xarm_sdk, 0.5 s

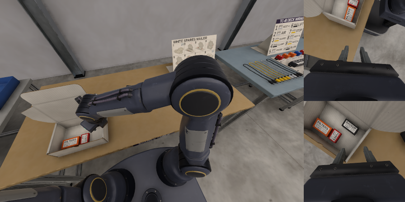R 341 161 122, 29 25 -93, 65 -76 0, 58. L 254 516 196, 8 -33 -94, -97 -24 0, 36. Base. Head -18 52. Camera 43 -21 598, 58 -19 -79, -31 -95 0
right.set_servo_cartesian([340.9, 161.1, 122.1, -179.7, -22.1, 40.1])
right.set_gripper_position(446)
left.set_servo_cartesian([254.5, 515.9, 196.2, -180.0, -20.1, -76.0])
left.set_gripper_position(276)
base.move(0.0, 0.0, 0.0)
head.move(-18.0, 52.0)

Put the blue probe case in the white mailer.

right.set_servo_cartesian([348.9, 5.8, 120.5, -180.0, -22.1, 2.6])
left.set_servo_cartesian([254.5, 515.9, 196.3, -179.9, -19.9, -76.0])
base.move(-0.1, 0.1, 0.0)
